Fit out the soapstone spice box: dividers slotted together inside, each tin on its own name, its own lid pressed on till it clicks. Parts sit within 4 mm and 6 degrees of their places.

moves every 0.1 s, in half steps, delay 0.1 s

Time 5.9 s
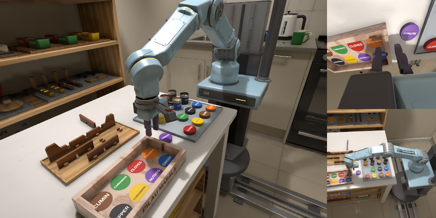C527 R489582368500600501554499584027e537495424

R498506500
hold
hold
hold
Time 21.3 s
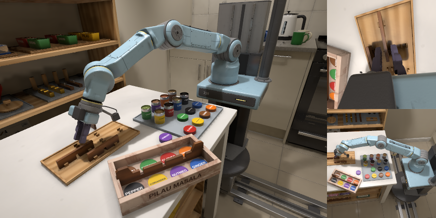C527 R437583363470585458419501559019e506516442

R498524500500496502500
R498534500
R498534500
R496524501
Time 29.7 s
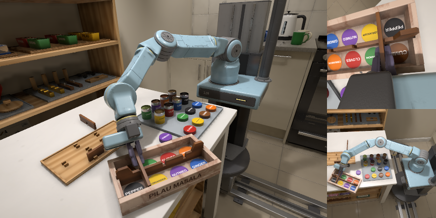C527 R485587342531569435410500456007e500526447

R500446500491500496500
R499466502490500494500
R499492502493500496500
R498504500495500497500
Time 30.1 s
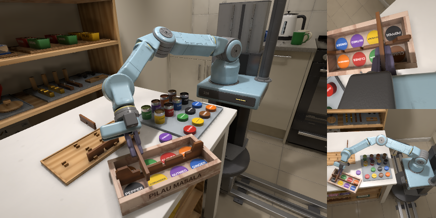C527 R484579343533565431410500457007e499523450

R500502500496500499500
R498502500498500499500
hold
hold
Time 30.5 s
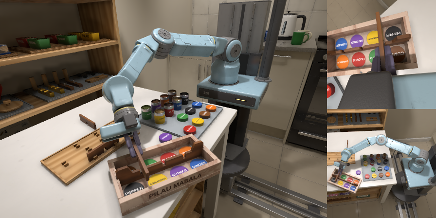C527 R484579343534563430410501456007e498525451

hold
R503510495484498492500
R506520492469498485500
R501522496477500489500
R500516500
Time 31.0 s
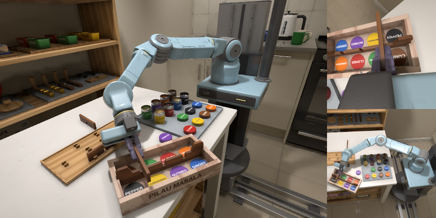C527 R485581342538553424410501455007e495532454

R500510502500500500500
R499508504504500501500
R499506502505500503500
R500510500505500503500
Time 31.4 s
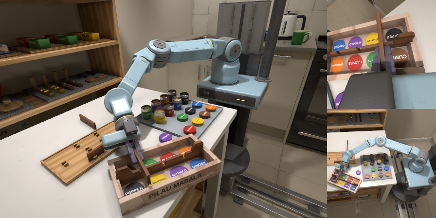C527 R485584342539550423410500456007e494535455

R501516498507500502500
R501522498507500502500
R501532498
R501540498
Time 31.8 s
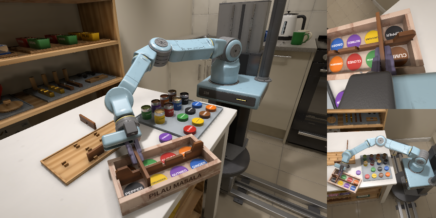C527 R485585342537555425410500456007e495534453

R500540500
R500536500
R500536500
R500538500
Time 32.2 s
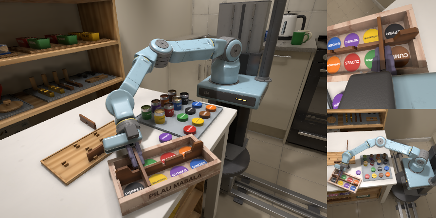C527 R485587342537555425410500456007e496535452

hold
hold
hold
R500520500
R500504500498498499500
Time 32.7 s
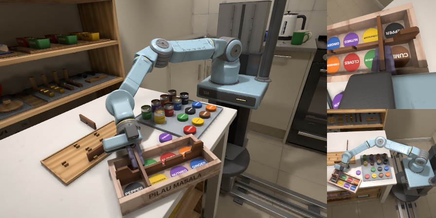C527 R485588341536556426410500456007e496535451

R500478500
R500452500497500497500
R500454500490500494500
R498482500486500493500
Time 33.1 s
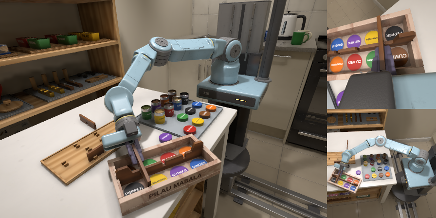C527 R485583342537555425410501456007e496532453

R496502501488500493500
R500502502491500496500
hold
hold
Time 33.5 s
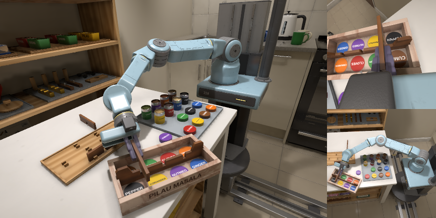C527 R485580342539547421410500456007e494535456

R498502500500500498500
hold
hold
hold
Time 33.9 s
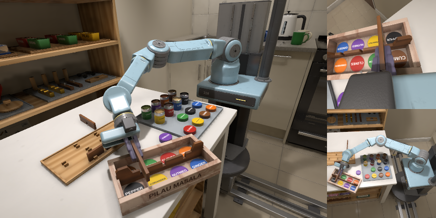C527 R485581342540546421410501456007e494536456

R508500508505500503500
R516502517510502508500
R520504522515502509500
R522510521515502509500
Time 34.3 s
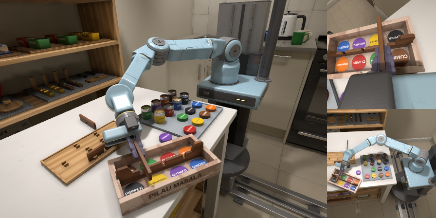C527 R486581344538550422410500456007e493532457

R514514515514500507500
R504514507514500507500
R499514502514500507500
R497516505514500507500
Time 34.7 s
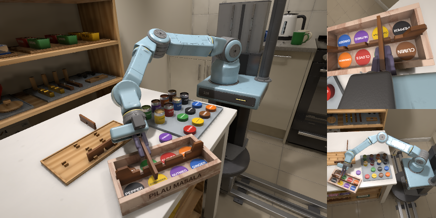C527 R489583347535559427410500457007e494525458

R497522505516500506500
R497522505518500508500
R497522505516500508500
R497522503516500508500
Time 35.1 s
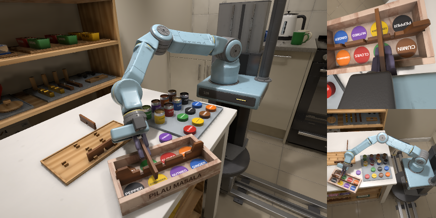C527 R489585348532567433410500457008e497521454

R499520502514500505500
R499514502511500503500
hold
hold
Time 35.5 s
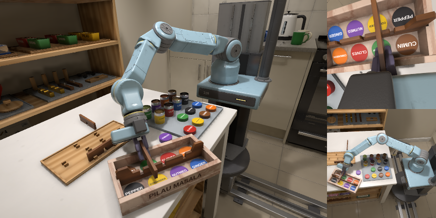C527 R488587348529573438410500457008e499519451

hold
R500510500507500502500
R500510500510500506500
R500512502512500507500
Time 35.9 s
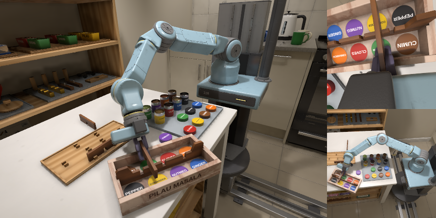C527 R488588349529574440410500457007e500518450

R500514502514500505500
R500512502511500503500
R502510500509500504512
hold
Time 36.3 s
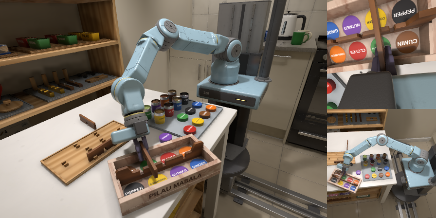C527 R488589349526579445410500457007e502516448

hold
hold
hold
R502498501
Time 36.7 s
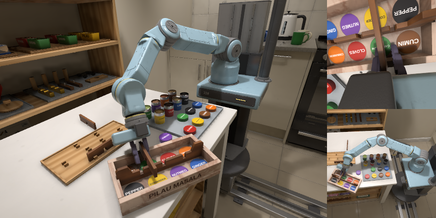C527 R488590349525581447410500457020e503516446

R505494503
R502486501507500502500
R502480501514500507500
R502474500519498510500
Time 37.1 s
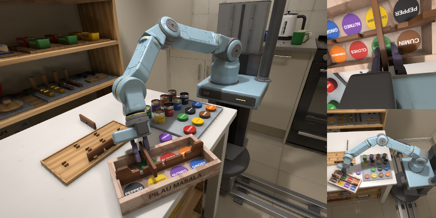C527 R489588349524582448410500457020e504514446

R500474502519498510500
R500482500514500507500
R500490500507500502500
hold
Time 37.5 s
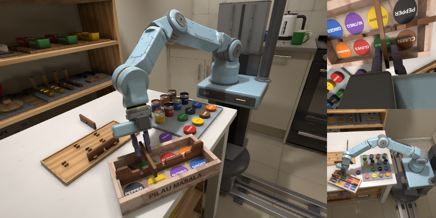C527 R489583350519589459410500456020e510509441

hold
hold
R500500500
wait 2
R498496499502502500500
R495494495502502500480
